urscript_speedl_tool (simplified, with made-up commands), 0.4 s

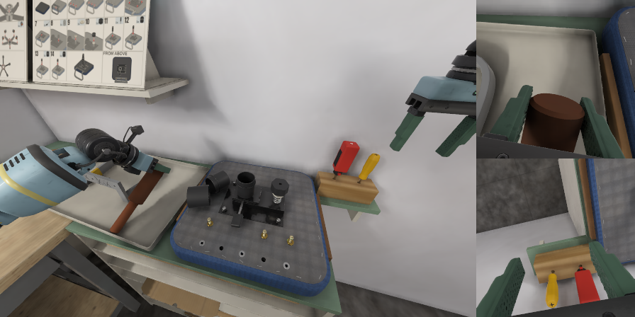R 363 161 272, 0 100 2, -97 -1 25, 70. L -281 361 457, 32 77 55, 86 -1 -50, 49. Base. Head 0 35. Camera 485, 0 57 82, 100 0 0

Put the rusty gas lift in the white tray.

right: speedl(in_tool([0.000, 0.000, 0.000, 0.00, 0.00, 0.00]), a=5)
right: rq_move(93)
left: speedl(in_tool([-0.029, -0.021, 0.140, 0.09, -0.34, -0.08]), a=5)
left: rq_move(165)
set_base([0.000, 0.000, 0.000])
set_head([0.00, 0.00])
